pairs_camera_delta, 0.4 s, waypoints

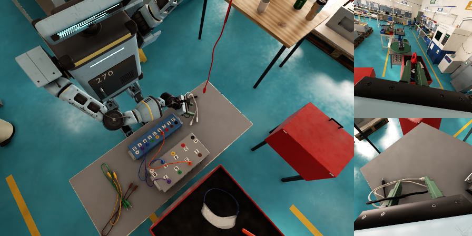R 94 -54 1177, 69 22 69, 11 91 -40, 60. L 119 -344 416, 41 91 -8, -90 39 -18, 11. Base. Camera 1149, 2 -39 -92

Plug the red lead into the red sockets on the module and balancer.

R: position x=-34 y=-11 z=-67 rotation rx=-0.1 ry=+1.6 rz=+3.5 | L: position x=-1 y=+7 z=+19 rotation rx=+2.9 ry=-1.6 rz=+0.7 grip=-11 | base forward=+0 left=+0 turn_left=+0.0
